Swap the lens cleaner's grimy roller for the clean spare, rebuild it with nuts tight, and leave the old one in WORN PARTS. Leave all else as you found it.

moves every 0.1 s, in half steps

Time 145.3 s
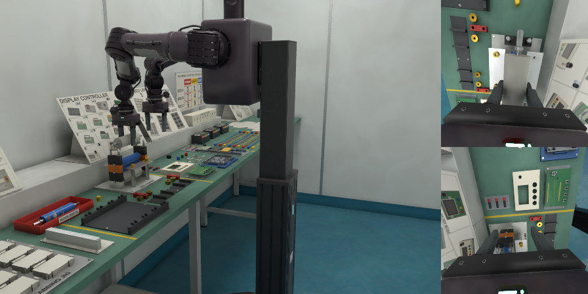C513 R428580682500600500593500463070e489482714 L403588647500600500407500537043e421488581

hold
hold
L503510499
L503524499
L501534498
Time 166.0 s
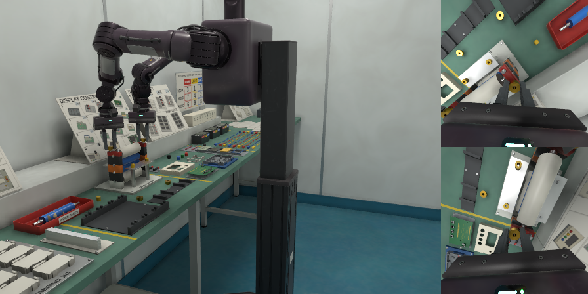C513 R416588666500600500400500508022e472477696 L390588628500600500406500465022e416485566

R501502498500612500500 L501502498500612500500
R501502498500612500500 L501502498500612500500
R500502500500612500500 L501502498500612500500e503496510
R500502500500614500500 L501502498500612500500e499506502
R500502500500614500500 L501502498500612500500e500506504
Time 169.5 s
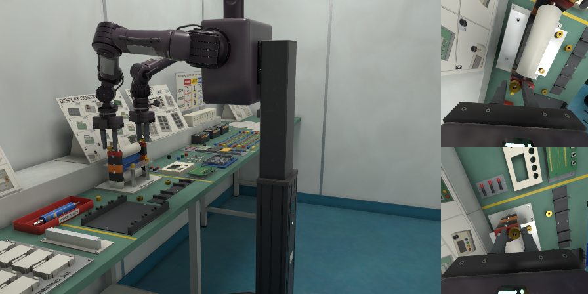C513 R416588666500600500588500453032e473484700 L390588628500600500600500495032e416485566

R503500499500388500500e491474484 L503500499500388500500
R503498499500388500500 L503498499500388500500
R503498499500390500500e492486486 L501498496500390500500
R503498499500390500500 L501500496499390502500e499516504
R503498499500388500500e496500494 L503500499499390502500e503506510
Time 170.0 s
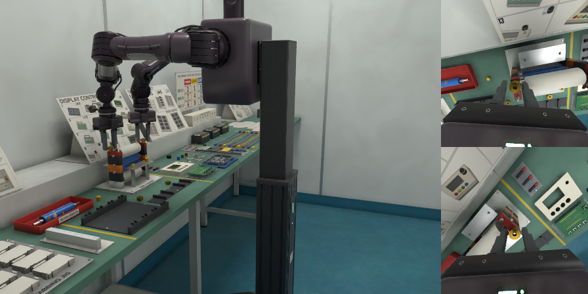C513 R416588666500600500584500554032e472478696 L390588628500600500553500585032e415492563

R503498499500388500500e499512502 L504498500500390500500e501502509
R504500500500390500500 L504498500500388500500e501500509
R502498501500390500500e497502497 L503498499500388500500e502502507
R501498498500388500500e497512501 L503498499500388500500e502504507
R503500499500388500500e496508499 L501498496500388500500e500504504
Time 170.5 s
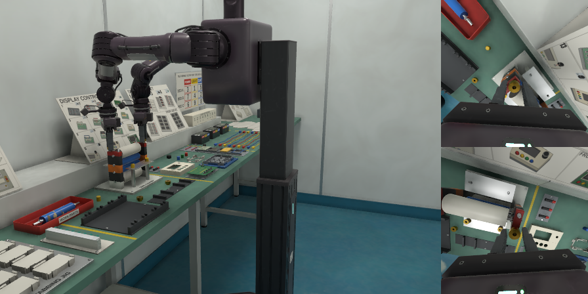C513 R416588666500600500493500600032e472479697 L390588628500600500452500588032e415492563

R503498499500390500500e497502497 L503498499500390500500e502504507
R503498499500390500500e495504496 L503500499500390500500e500504504
R503498499500388500500e496500494 L503498499500390500500e503504510
R503498499500390500500e497504497 L503498499500390500500e503502510
R503498499500390500500e496508499 L503500499500388500500e502502507
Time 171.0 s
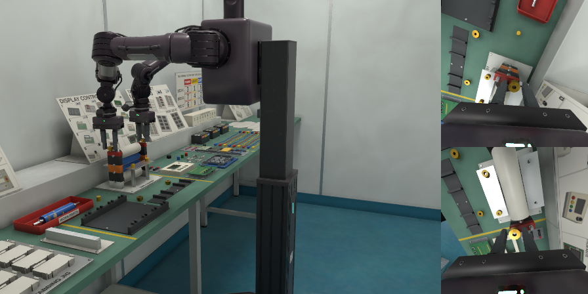C513 R416588666500600500410500544032e472478697 L390588628500600500400500502032e415492563

R503498499500388500500 L503498499500388500500e501502509
R503500499500388500500e492488486 L503498499500388500500e502502507
R501498498500388500500 L503498497500388500500e502502507
R503498499500396500480 L503498497500398500480e500506506
R503498499500436500500 L503498497500436500500
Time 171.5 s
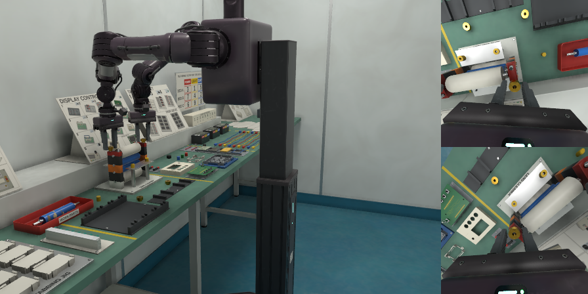C513 R416588666500600500414500449032e471474694 L390588628500600500443500418032e415492564

hold
R503498499500498500500
hold
hold
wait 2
R501498498500546500500 L503500499500546500500
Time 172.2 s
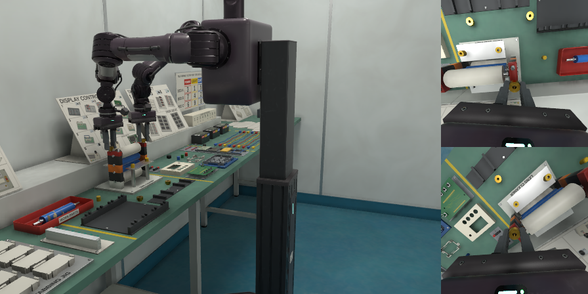C513 R416588666500600500414500449022e471473694 L390588628500600500443500418022e415493563

R501500498500594500500 L503500499500594500500e501476513
R501500498500610500500 L503500499500610500500
R503500499500612500500 L503500499500610500500
R503500499500612500500 L503500499500610500500e506474517
R503500499500610500500 L501500498500612500500
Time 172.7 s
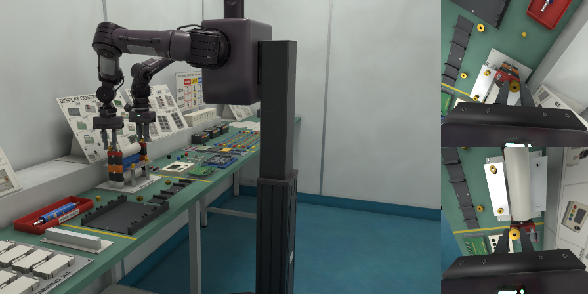C513 R416588666500600500413500549022e473481698 L390588628500600500400500508022e416485566

R503498499500610500500 L501500498500612500500
R503498499500612500500 L501500498500610500500
R503498499500612500500 L501500498500610500500e503498510
R503498499500610500500 L501500498500610500500e499510502
R503498499500610500500 L501500498500610500500e502504507
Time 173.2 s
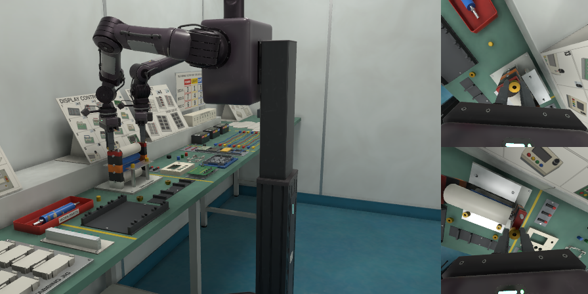C513 R416588666500600500500500600022e474489701 L390588628500600500457500590022e417481567

R503498499500612500500e498510499 L501500498500610500500e502504507
R503498499500612500500e495502496 L501500498500612500500e500506504
R503498499500610500500e495502496 L501500498500612500500e500508504
R503498499500612500500e495504496 L501500498500610500500e502504507
R503500499500612500500e496502494 L501500498500610500500e502504507
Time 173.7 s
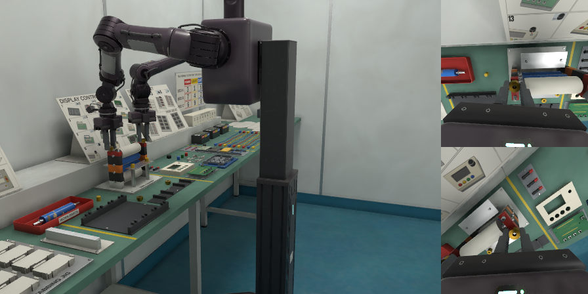C513 R416588666500600500587500549022e475491702 L390588628500600500558500582022e417481568

R503500499500610500500e496504494 L501500498500612500500e500508504
R503500499500610500500e494500493 L501500498500612500500e500510504
R503498499500612500500 L501500498500610500500e502502507
R501498498500612500500e496502494 L501500498500610500500e503500510
R501498498500612500500 L501500498500612500500e502504507
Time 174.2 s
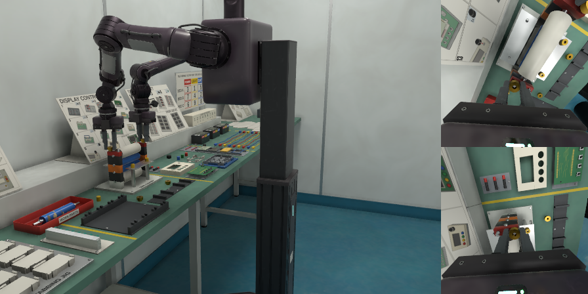C513 R416588666500600500586500448022e475491702 L390588628500600500599500490022e417481568

R501498498500612500500e494500493 L501500498500612500500e500508504
R501498498500610500500 L503500499500610500500e500512506
R501498498500610500500e495500496 L503500499500610500500
R501498498500612500500e495502496 L503500499500612500500
R501498498500604500510e494496493 L503500499500604500510
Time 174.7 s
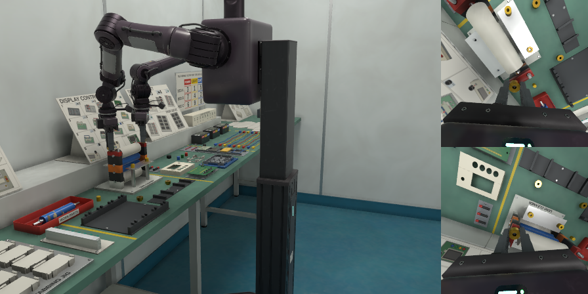C513 R416588666500600500498500400022e475491702 L390588628500600500540500409022e418479569

R501498498500564500500 L501500498500564500500
R501498498500522500500 L501500498500522500500
hold
L501500498500500500500
hold
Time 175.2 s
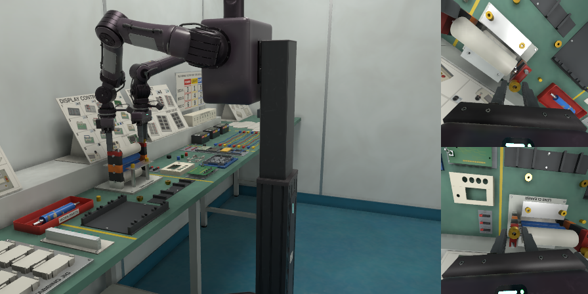C513 R416588666500600500479500402032e475491702 L390588628500600500522500403032e419477571

R504498500500492500500 L503496497500492500500
R504498500500454500500e493484491 L504496500500452500500
R503498499500412500500 L503496499500410500500
R501496498500392500500 L501498496500392500500
R501498496500388500500 L501500496500390500500
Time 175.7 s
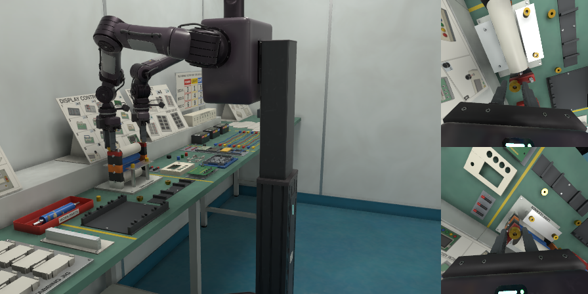C513 R416588666500600500544500410032e474487701 L390588628500600500578500437032e417481568

R503498497500388500500e488472481 L501498498500390500500
R503498499500390500500 L503498499500390500500
R503498499500390500500 L503498497500390500500
R503498499500390500500 L503498497500390500500
R503498499499388502500e493488489 L503498499500388500500
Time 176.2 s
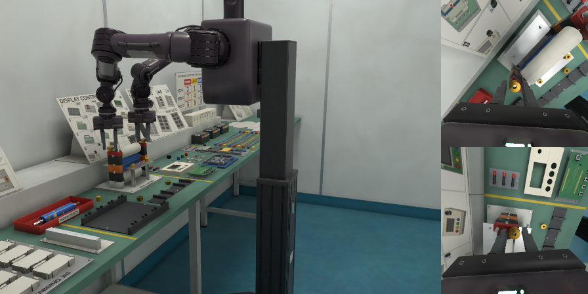C513 R416588666501600500600499494032e472479697 L390588628500600500593500537032e415489564

R500498500499388502500e497502497 L503500499500388500500e500522504
R502498501500390500500 L503500499500390500500e500512504
R503500499500390500500e496502494 L503498499500390500500e503504510
R503498499500388500500e499512502 L503498499500388500500e502502507
R503498499500388500500 L503498499500388500500e502504507
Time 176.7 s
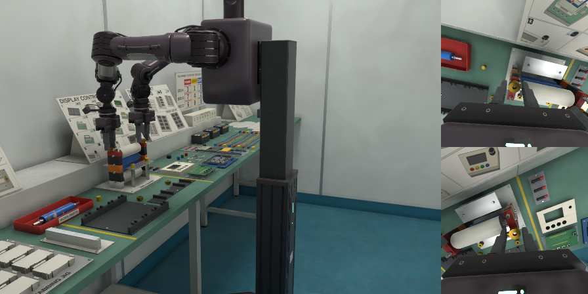C513 R416588666500600500563500578032e472479697 L390588628500600500524499597032e415492563

R503498499500390500500e496500494 L503498499500388500500e502500511
R501498498499390502500e499512502 L503498499500390500500e504500508
R504500500500388500500e498508499 L503498497498390499500e501506509
R502498501500388500500e497502497 L503496499498388499500e503504510
R503498499500390500500e495504496 L503500499500388500500e500504504
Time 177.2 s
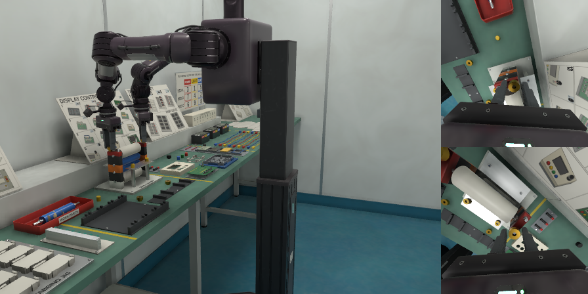C513 R416588666500600500463500593032e472479697 L390588628500600500427500568032e415492564

R503498499500390500500e496500494 L503500499500390500500e503502510
R503498499500388500500e497504497 L503498499500390500500e503502510
R503498499500388500500e496508499 L503498499500388500500e500504504
R503498499500388500500 L503498497500388500500e500500506
R503500499500390500500e492488486 L503498497500390500500e500504504
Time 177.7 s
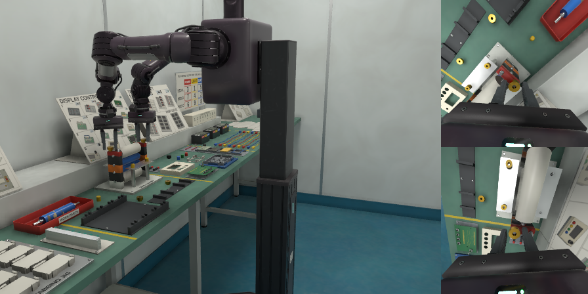C513 R416588666500600500400500503032e472478696 L390588628500600500408500460032e415492563

R501498498500390500500 L503498499500390500500e502508507
R503498499500396500480 L503500499500396500480e501508509
R503498499500434500500 L503498499500434500500
hold
hold
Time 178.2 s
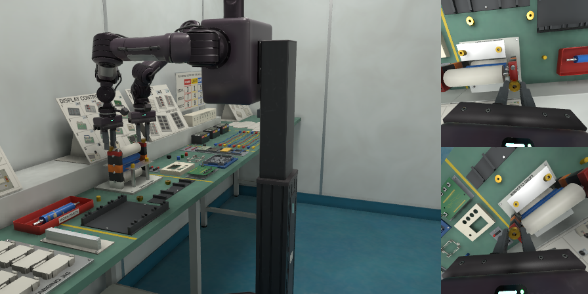C513 R416588666500600500416500445023e471473693 L390588628500600500447500415023e415493563

L503500499
hold
hold
hold
R501498498500546500500 L503500499500546500500e504488512
R501498498500594500500 L503500499500594500500
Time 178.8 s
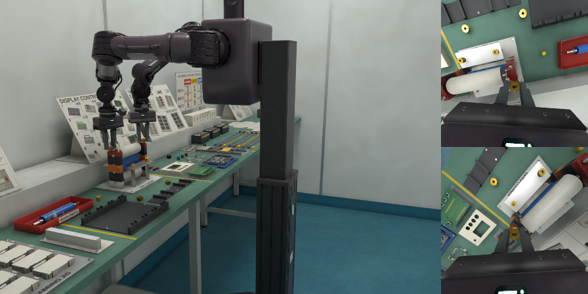C513 R416588666500600500406500467022e471474694 L390588628500600500428500430022e415491564

R501498498500610500500 L503500499500610500500
R503498499500612500500 L503500499500610500500e504474517
R503498499500612500500 L503500499500612500500
R503498499500610500500 L501500498500612500500
R501498498500610500500 L501500496500610500500e509474521
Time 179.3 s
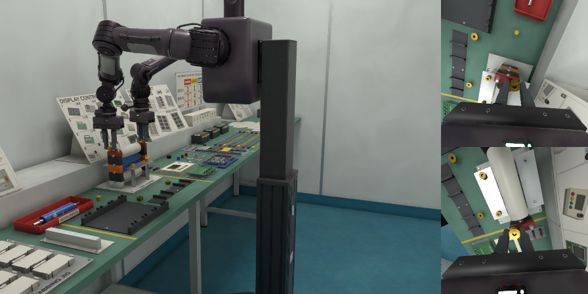C513 R416588666500600500425500566022e473483699 L390588628500600500404500528022e416484566

R501498498500610500500 L501500496500610500500e507484515
R503498499500612500500 L501500498500610500500e503502510
R503498499500612500500 L501500498500610500500e502502507
R503498499500610500500 L501500498500612500500e502502507
R503498499500610500500e497512497 L501500498500612500500e502506507
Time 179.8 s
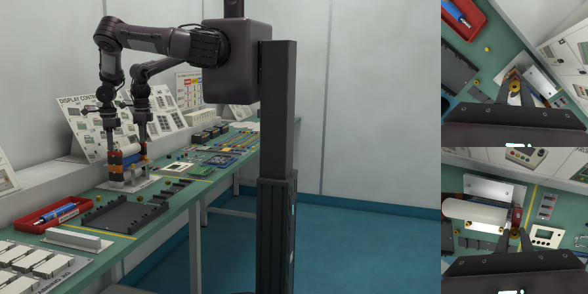C513 R416588666500600500521500598022e475491702 L391588628500600500478500598022e417481568

R503498499502612501500e495504496 L501500498502610501500e500506504
R503498499502612501500e496502494 L501500498502610501500e500506504
R503498499500612500500e496504494 L501500498502612501500e502504507
R503498499500610500500e496502494 L500500500502610501500e500506504
R503498499500610500500e494502493 L500500500502610501500e499510502
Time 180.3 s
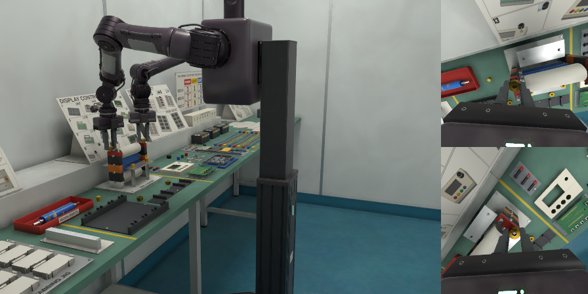C513 R416588666500600500592500540022e475491702 L391588628500600500566500575022e417481568

R501498498500610500500e494498493 L500500500502612501500e500506504
R501498498500612500500 L500500500502612501500e500506504
R501498498500612500500e494502493 L500500500500610500500e502504507
R501498498500612500500e496500494 L502500501500610500500e500506504
R501498498500610500500e494498493 L502500501500612500500e500508504
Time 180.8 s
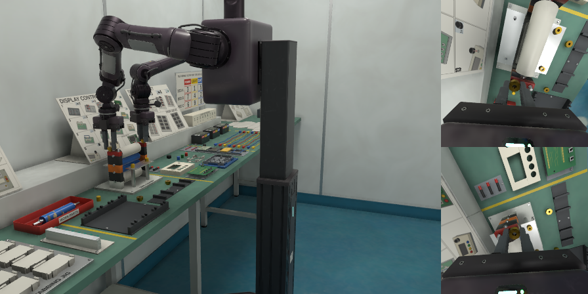C513 R416588666500600500573500432022e475491702 L390588628500600500595500469022e417481568

R501498498500610500500 L502500501501612498500e500506504
R501498498500612500500e496502494 L502500501501610498500e503500510
R501498498500612500500e493502497 L502500501500610500500
R501498498500604500510e495500496 L503500499500604500510
R501498498500564500500 L503500499500566500500
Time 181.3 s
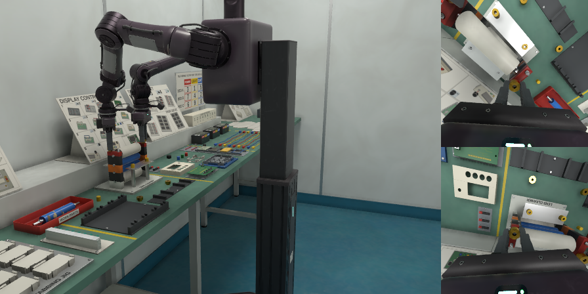C513 R416588666500600500483500401022e475491702 L390588628500600500526500404022e418478570

R501498498500522500500e495498496
R501498498500504500500
hold
R504500500 L503498499500500500500
R504498500500492500500 L503496499500492500500
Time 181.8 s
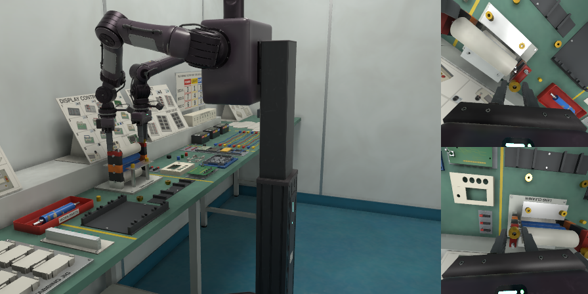C513 R416588666500600500480500402032e474491702 L390588628500600500523500403032e419477570

R503496499500454500500 L503496499500452500500
R503496499500412500500e493478491 L501498498500412500500
R501498496500392500500 L501498496500394500500
R501498498500388500500e490472486 L503498497500390500500
R503498499500390500500 L501498496500388500500
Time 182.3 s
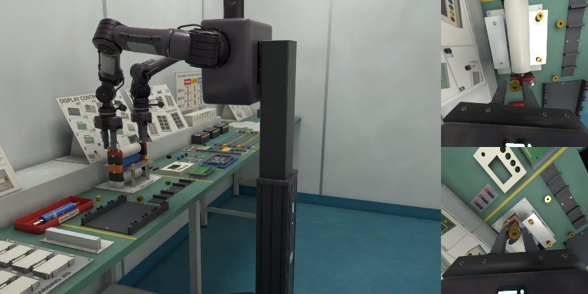C513 R416588666500600500562500421032e473485700 L390588628500600500589500455032e417483567

R503498499500390500500 L503498499500388500500
R503498499500388500500e490474481 L503500499500390500500
R503498499500388500500 L503500499499390502500
R503498499500390500500e493490489 L503498497499388502500
R503498499500390500500e496506499 L503498499500388500500e500518500
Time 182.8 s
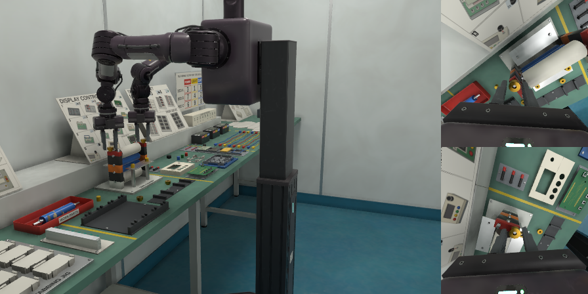C513 R416588666500600500600500505032e472479697 L390588628500600500588500547032e415491564

R503498499500388500500 L503498499500390500500e500510506
R502500501500388500500e496500494 L503498499500390500500e502502507
R503498499500390500500e497510501 L503498499500390500500e500502504
R503498499500390500500 L503498499500388500500e499504508
R502500501500388500500e497502497 L503500499500388500500e502502507
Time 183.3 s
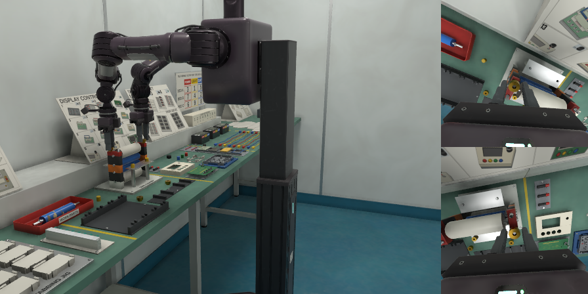C513 R416588666500600501535499594032e472478696 L390588628500600500492500600032e415492563

R503498499500388500500e499510502 L503498499500390500500e502504507
R503498499500390500500e498506499 L503498499500390500500e502504507
R503498499500390500500e497504497 L503498499500388500500e503502510
R503500499500388500500e497502497 L503498497500388500500e500504504
R503500499500388500500e496500494 L503498497500390500500e502502507
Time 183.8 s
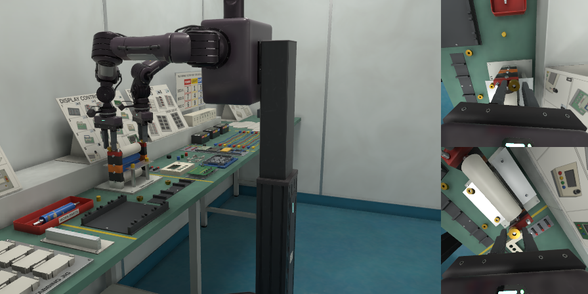C513 R416588666500600500436500576032e472479697 L390588628500600500409500542032e415492563

R503498499500390500500e497504497 L503500497500390500500e503502510
R501498498498390499500e498508499 L503498499500388500500e503504510
R503498499500390500500e496502494 L503498499500388500500e503502510
R503498499500388500500 L501498498500390500500e499502508
R503498499500388500500 L503498499500390500500e502508507
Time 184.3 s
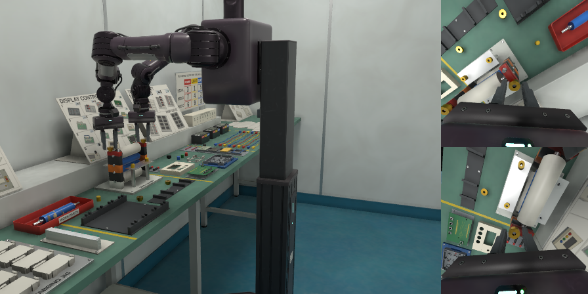C513 R416588666500600500400500492032e472477696 L390588628500600500413500451032e415492563

R503498499500396500480 L503500497500396500480e499508508
R503498497500436500500 L503500497500436500500
R501498498500478500500 L503498499500478500500
L503498499500496500500
hold
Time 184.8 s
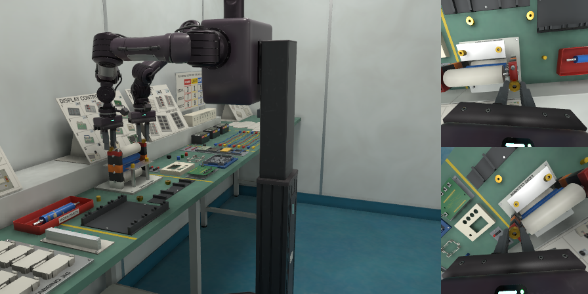C513 R416588666500600500416500445022e471473693 L390588628500600500447500415023e415493563

hold
hold
hold
R503498499500544500500 L503498499500544500500
R503498499500586500500 L503498499500586500500e503478514
R503498499500600500500 L503500499500600500500
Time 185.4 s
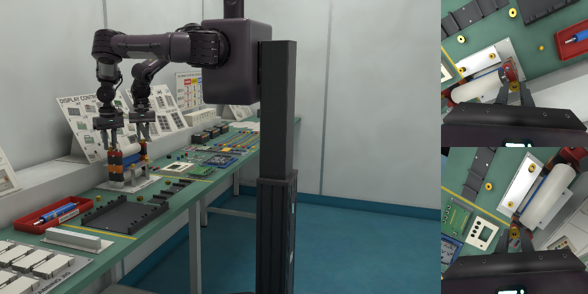C513 R416588666500600500401500484022e472476695 L390588628500600500417500444022e415490564

R501498498500602500500 L503500499500602500500
R501498498500602500500 L503500499500602500500e505476515
R501498498500602500500 L501498498500602500500
R501498498500600500500 L501500498500600500500
R501498498502600501500 L501500498500600500500
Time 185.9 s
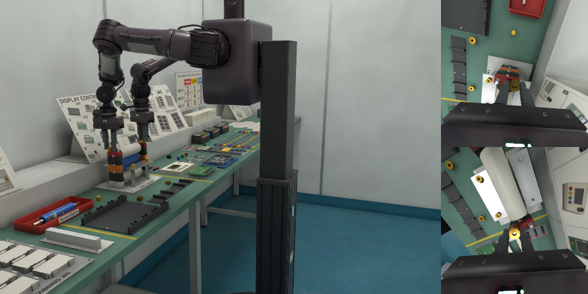C513 R416588666500600500431500572022e473484699 L390588628500600500407500536022e417483567

R501498498502602501500 L501500498500602500500
R501498498500602500500 L501500498500602500500e503498510
R501498498500602500500 L501500498500600500500e499514504
R501498498500602500500 L501500498500600500500
R501498498500600500500e500516500 L501500498500602500500e502502507
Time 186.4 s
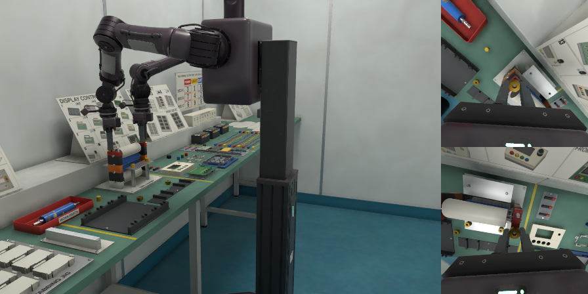C513 R416588666500600500520500598022e475491702 L391588628500600500477500597022e417481568

R503498499502598501500e495500496 L501498498500600500500e500508504
R503498499502586501500 L501498498500586500500
R501498498500572500500e496500494 L501500498500570500500e500506504
R503498499500564500500e494494493 L501498498500564500500e498512499
R501498498500558500500 L500498500500560500500
